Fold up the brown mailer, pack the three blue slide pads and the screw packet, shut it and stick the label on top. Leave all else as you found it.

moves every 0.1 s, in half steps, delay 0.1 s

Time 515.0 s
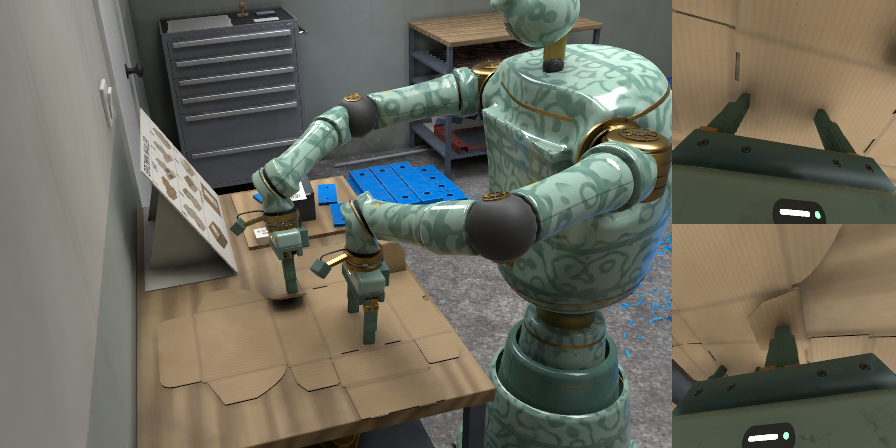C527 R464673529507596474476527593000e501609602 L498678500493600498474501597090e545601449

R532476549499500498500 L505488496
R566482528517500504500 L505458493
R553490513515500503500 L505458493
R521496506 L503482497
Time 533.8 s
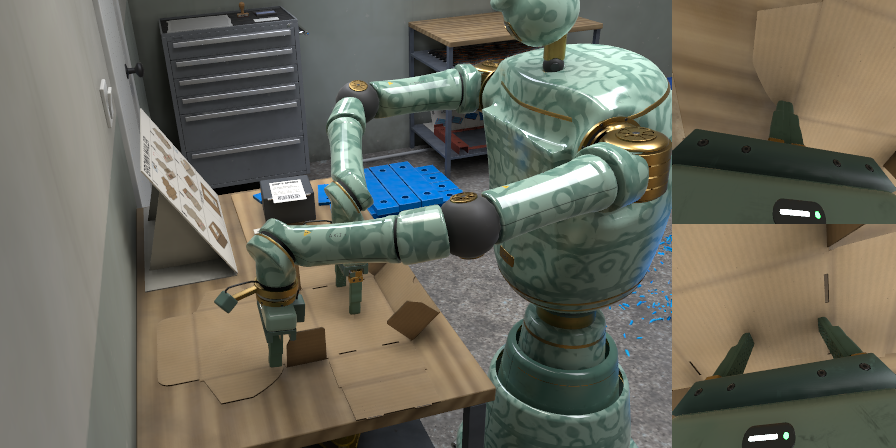C527 R491678526493600499475499597090e502601594 L461674472490599497476500597000e537608463

R503526500 L525498505e517484464
L521492503
L511488504500500500500
R501526502 L512482505500502503500
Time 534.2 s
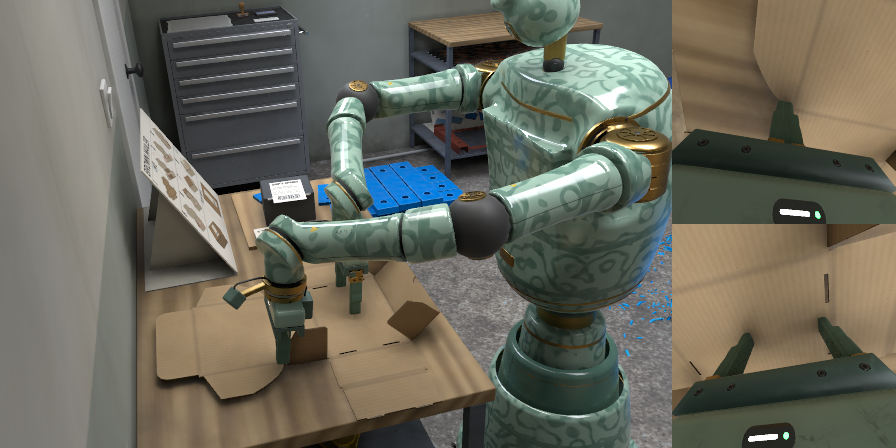C527 R491678526493600499475499597090e502601594 L465673473489599497475500597000e539605458

L515472505501502504500
L525464508500500506500
L532460510498500507500
L542462512496500511500
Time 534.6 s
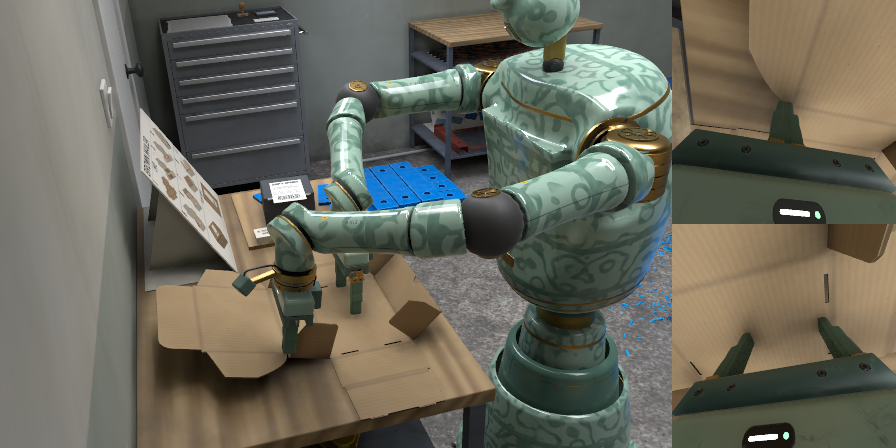C527 R491678525494600499474499597090e502601594 L468667473485599496475500597000e543601452

L549468514496500517500
L554478514496502520500
L558488516497502521500
L556500516497500518500
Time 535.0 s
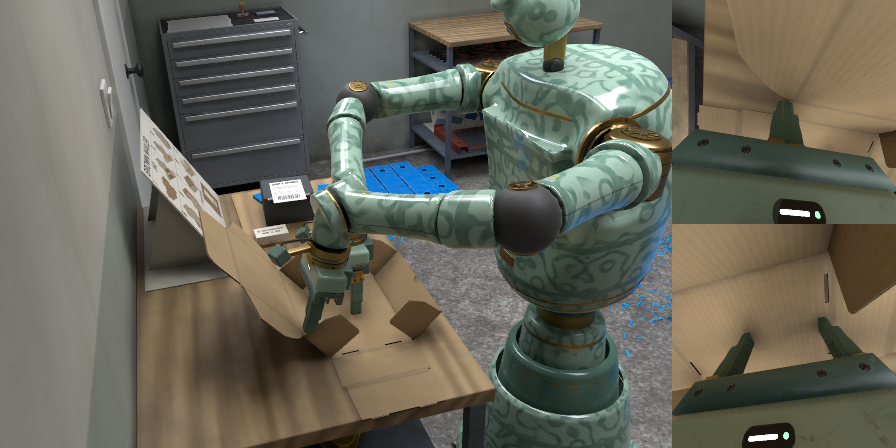C527 R491678525494600499474499597090e502601594 L478660476472596492476501597000e553595441

R500520503 L546508513496500514500
R498484501498504501500 L525510508498500507500
R498444501498504504500 L508508503
R508414506496502514500
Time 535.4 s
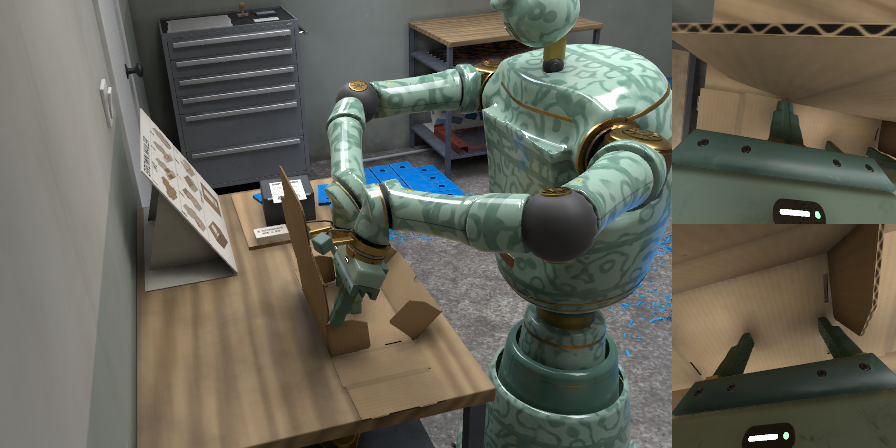C527 R491677526493600499475499597091e502600594 L487659478460591490475500597000e560594435

R521414516494500524500
R528430526492500528500
R531444536492502531500
R539466551494502529500
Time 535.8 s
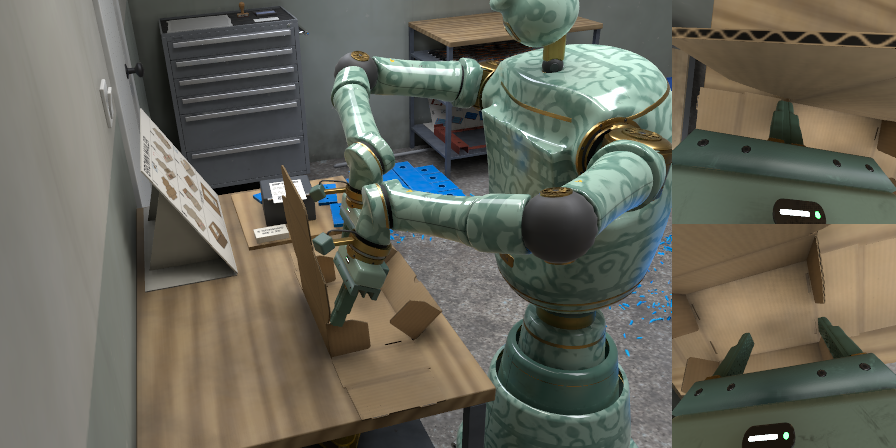C527 R495659529478597495476500597091e503585600 L487659478460591490475500597000e560594435

R543486563494500526500
R541502570494500524500
R538508565495500522500
R525508544497500515500
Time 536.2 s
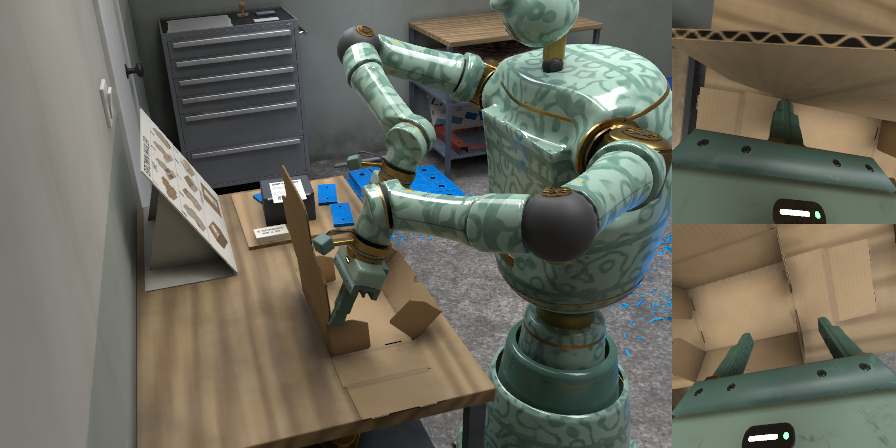C527 R504655541458590489476500597091e505575608 L487659478460591490475500597000e560594435

R513504521
R504502507
hold
hold
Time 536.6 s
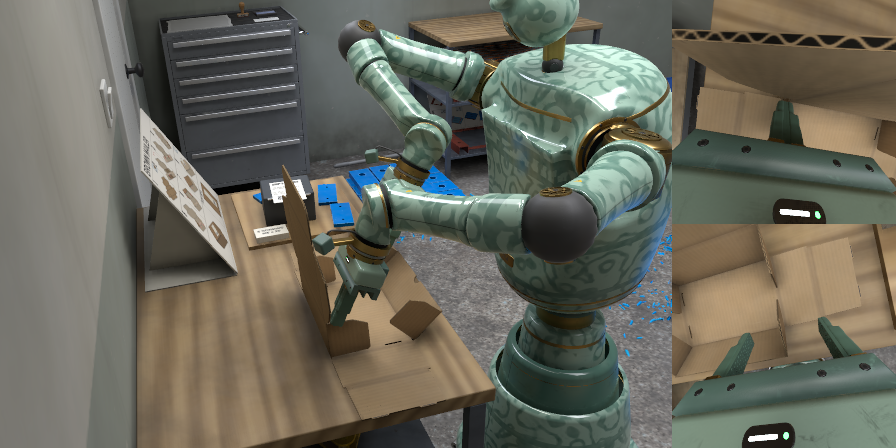C527 R507656547452587488476500597091e505573610 L487659478460591490475500597000e560594435

hold
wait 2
R498502501
hold
hold
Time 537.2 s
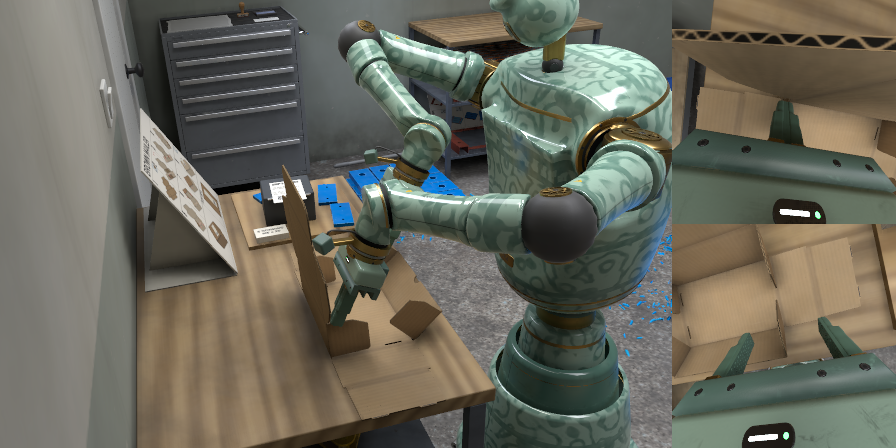C527 R507656547452587488476500597091e505573610 L487659478460591490475500597000e560594435

R500500500
hold
R497506500500500500460
R479536494498498501460
R464568489498498501476
R460578490500498500500
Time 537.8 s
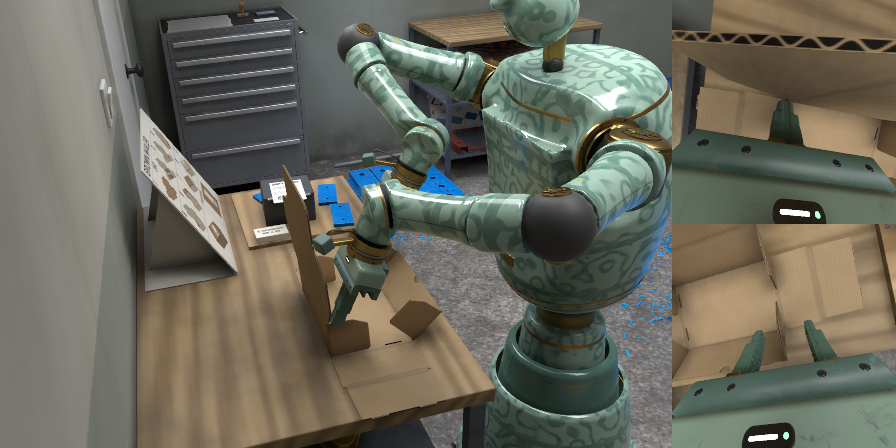C527 R505659547451587488476500597051e504576610 L487659478460591490475500597000e560594435

R462570490
R465550490498498501500
R468530490 L501508502
R462508490498500504500 L501510502
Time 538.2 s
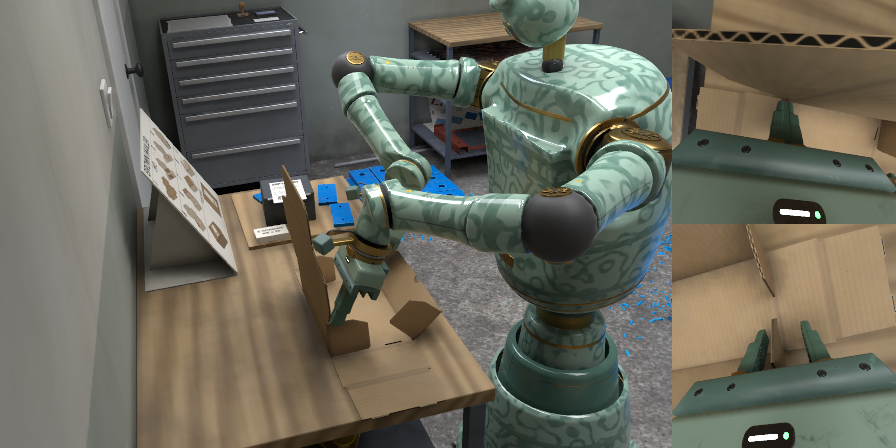C527 R497674545451587487474500597046e501589609 L487659478460591490475500597000e560594435

R456500488498500507500 Le497498503
R449500486498500507500 L497512500
R449504486498502507500 L497512500
R453508488498502507500 L500514500
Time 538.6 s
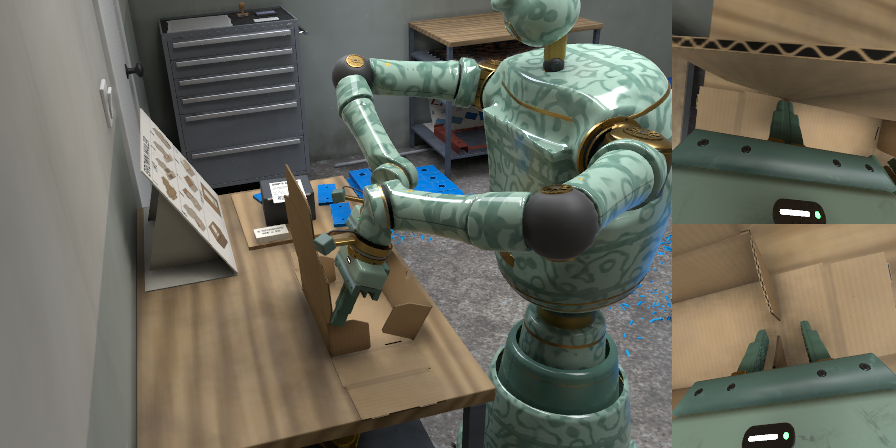C527 R487674542449585486474500597046e500591610 L488659478460591490475500597000e560593435

R458510488500500506500
R471508494
R483504496 L497514500
hold
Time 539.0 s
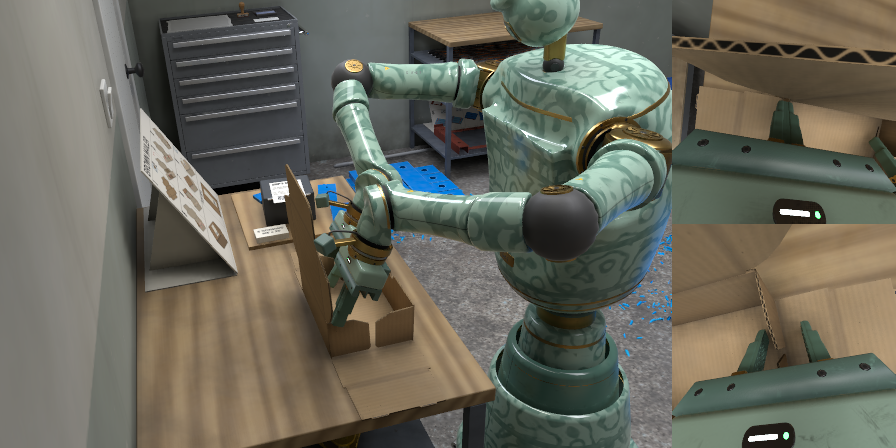C527 R479675540447583486474500597046e500593610 L488660478460591490475500597000e560593435

R496502498498500501500
hold
hold
R499502498500500500460
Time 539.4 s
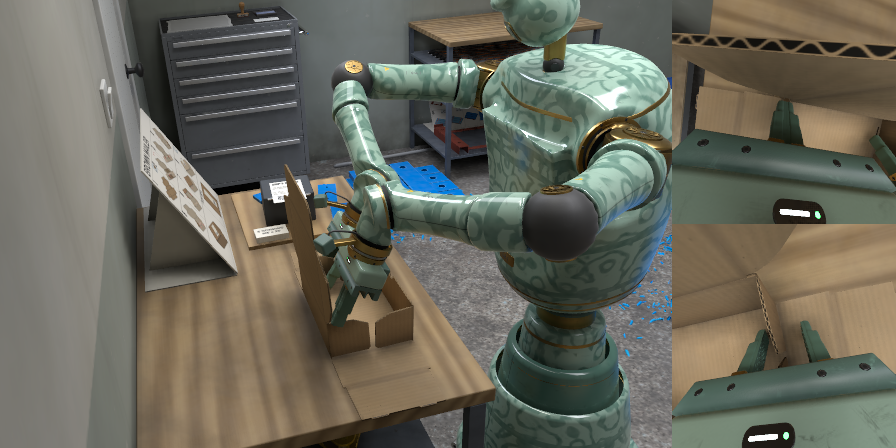C527 R479675540446583485474500597046e500594610 L488660478460591490475500597000e560593435

R500502497500500500460
R499502496501500502463
R500504497 L499510498
R497504497 L499492498
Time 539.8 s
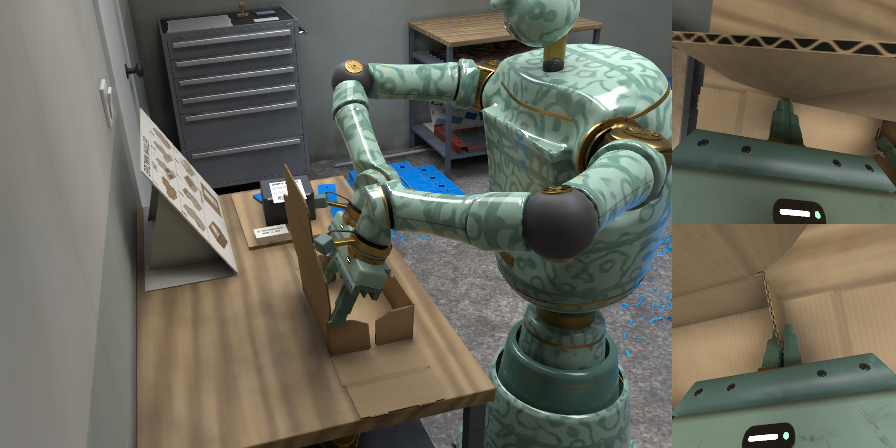C527 R479675539446583486474499596003e500593609 L487659479460591490475500597000e560593435

R497504497498502501500 L503470495502502496500
R499504496 L519466479513504494500
L539480459525506489500
R500504497493500501500 L545492445531508487500
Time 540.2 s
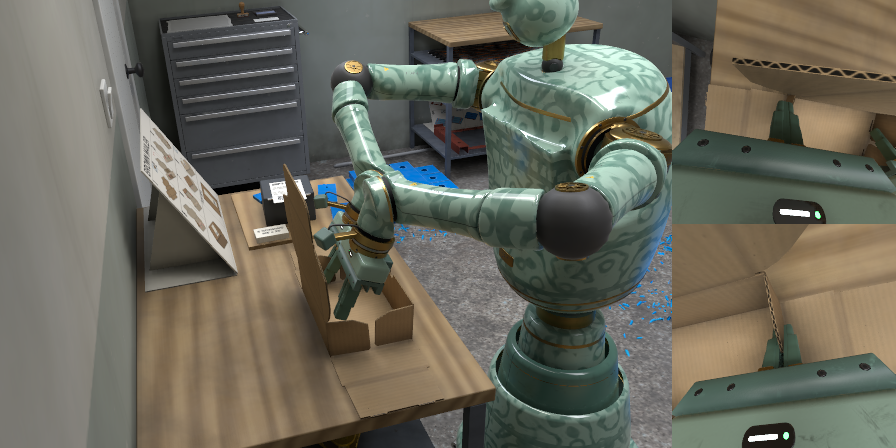C527 R479675539446583486474500597003e500593609 L491655475463593497477494597000e563592433

R499502498486500499500 L543498442531508487500
R498500501485500497500 L539508435532506488500
R497498503485500497500 L535516428534504487500
L531522423534504487500
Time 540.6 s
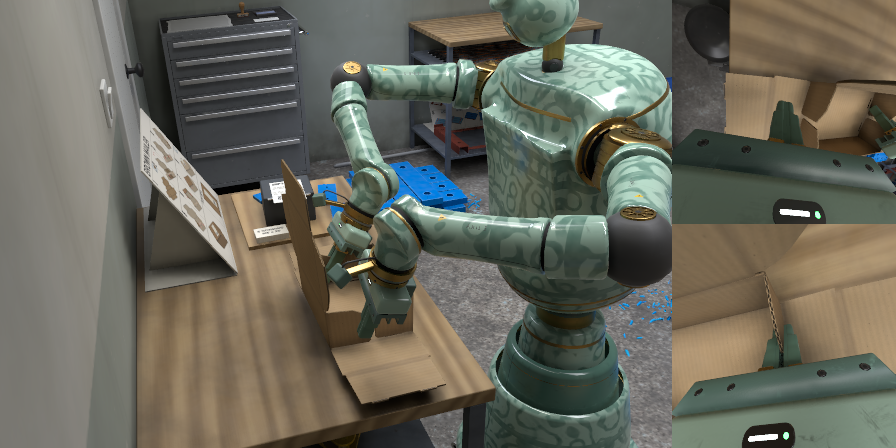C527 R479674539448583478474510596003e500595615 L501656459474593525481469593000e583598422

L530526424532504488500
L531526423533504490500
L530528427532504491500
L523538444532504494500
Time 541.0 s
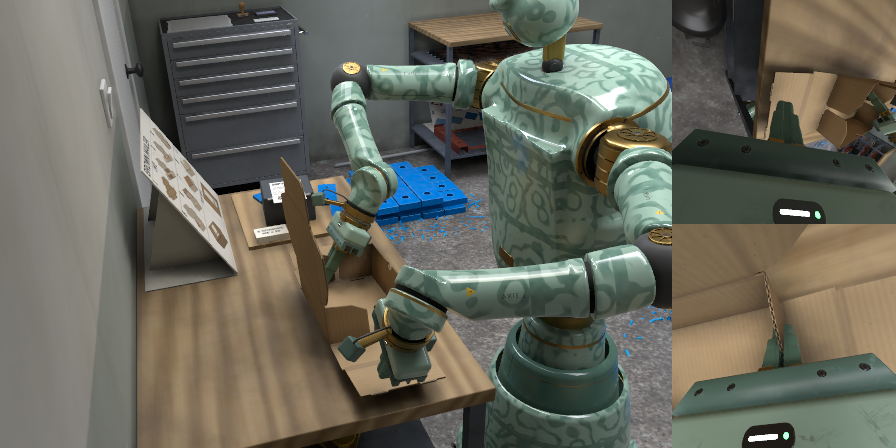C527 R479674539448583477474510596003e500595615 L507661444481587546480451585000e588602420

L515548466531502497500
L506556492528500502500
L499558514524500506500
L492538536514500504500e491542508
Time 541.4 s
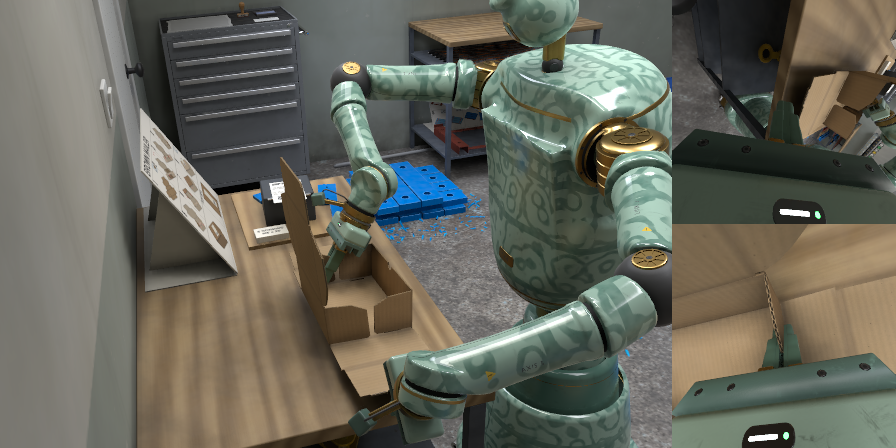C527 R479674539448583477474510596003e500595615 L509672439483574565481433572000e586610421

L488510550506500500500e500534506
R503500500501500502500 L488468547
R503502500505500503500 L490432540
R502502499508500503500e502488477 L489420546
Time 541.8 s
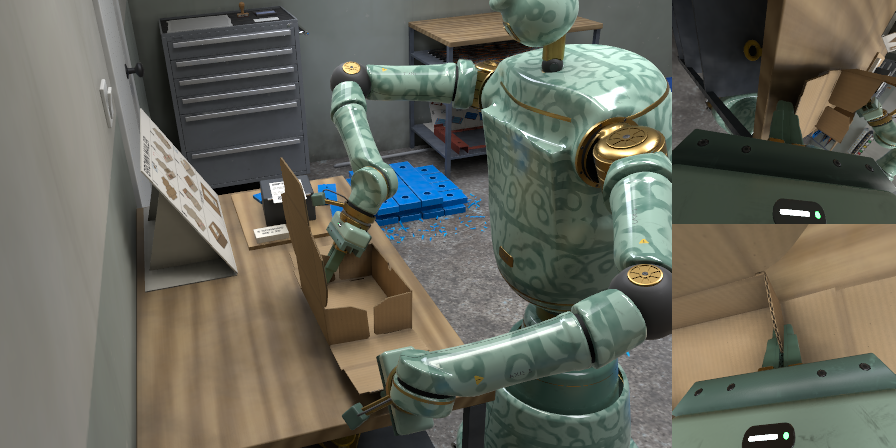C527 R479674539448583479475509596003e500595614 L506670448482571568482430569000e585615422

R503504497508500503500 L487428556
R503504497508500503500 L484442567
R502504499508498503500 L480458575
L479474584
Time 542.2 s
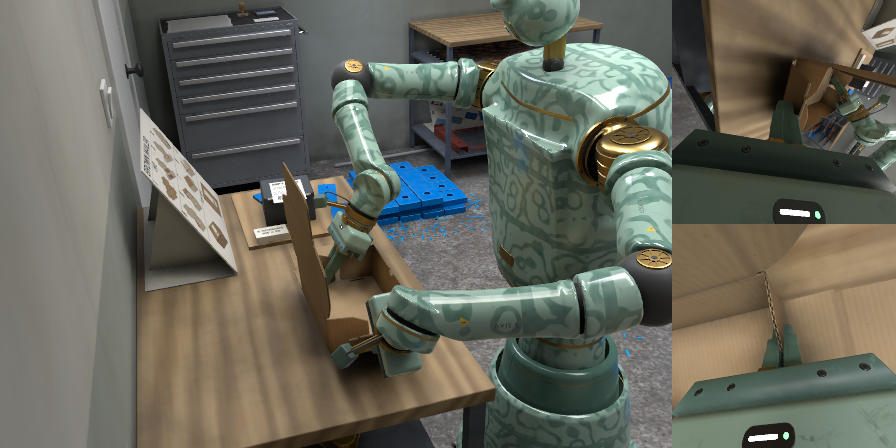C527 R479675539446583486475500597003e500593609 L503656461482571568482430569000e585610422

L480486578
R502504499498500501500 L488492550
L495498522
hold
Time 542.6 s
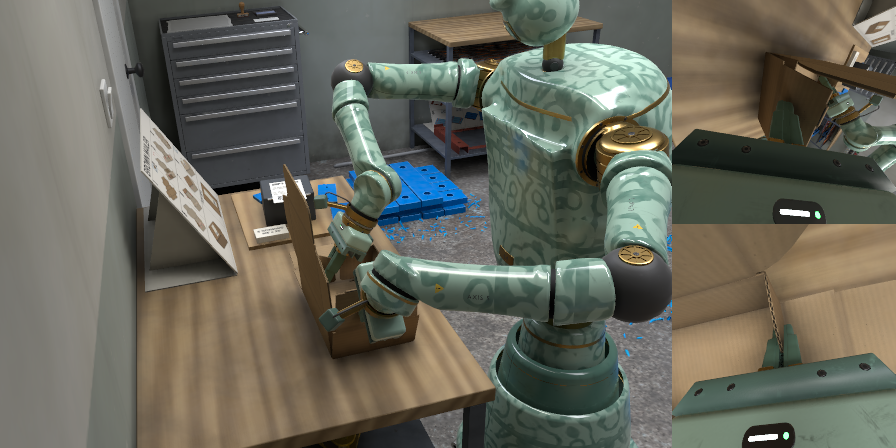C527 R479675539446583486474499597003e500592608 L500653474482571568482430569000e580610423

hold
L500500500
hold
hold
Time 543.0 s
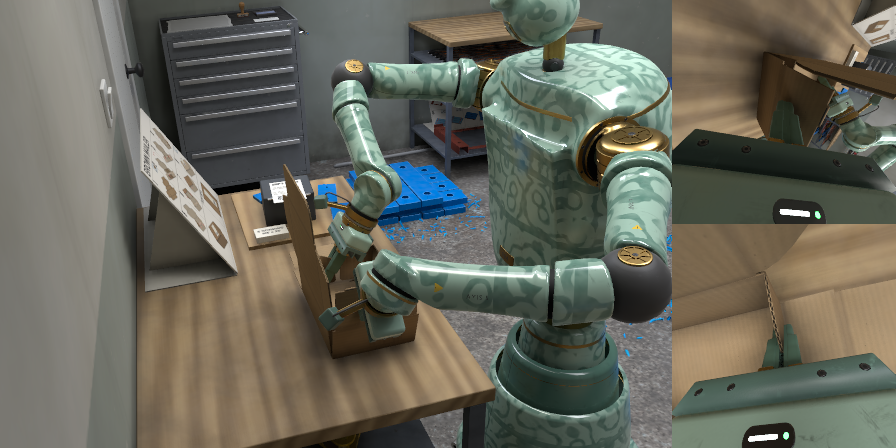C527 R479675539446583486475499597003e500592608 L500653475482571568482430569000e580610423

L502514499497500500540
L502526496494500500540
L502532493494500500540
L502528496493500498516
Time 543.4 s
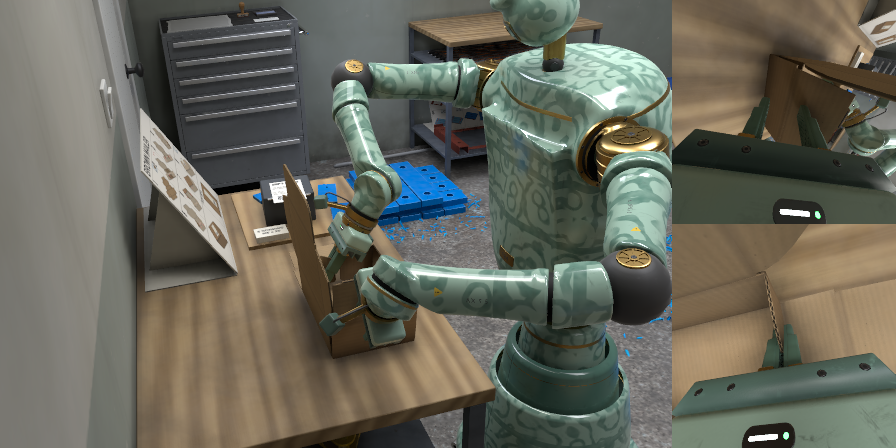C527 R479675539446583486475500597003e500592608 L500657474482573566482431570052e580611424

L498512510482500494500
L494494526472500492500e467468510
L490484535469500492500
L492484536469500492500
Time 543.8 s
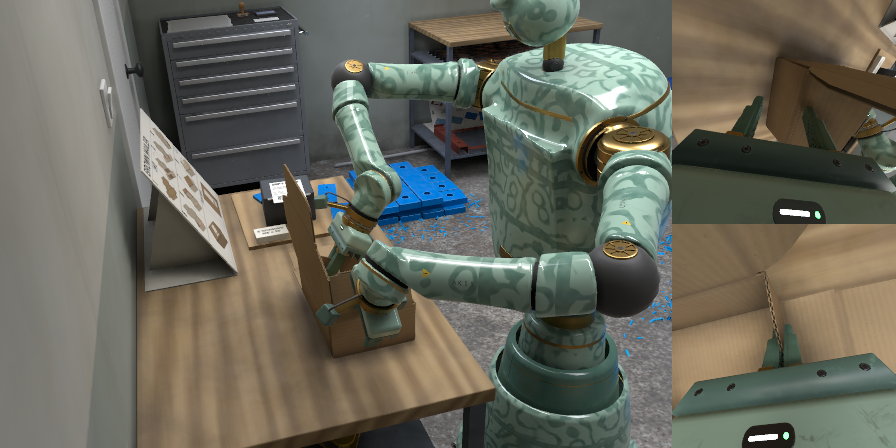C527 R479675538446583485474500597003e500593608 L499658477486583555479444580055e576608425

L491490539472500492500
L490498540473500497500
L494514529473500499500
L497528518470500502500
